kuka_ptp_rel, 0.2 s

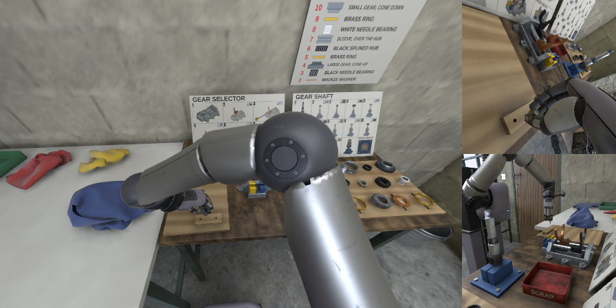R joints 139 -11 59 99 -57 -87 152, 380 76 80, -1 0 -100, 37 -93 0, 5, tips 13 32 104, 18 49 103, 3 50 103, -11 55 102. Torso joints 659. Base. Camera 134 -6 519, 75 -6 -66, -7 -100 0

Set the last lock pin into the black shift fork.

PTP_REL {A1 1.69, A2 4.25, A3 0.06, A4 -2.18, A5 0.37, A6 -4.28, A7 -3.52}
GRIP(0.0)
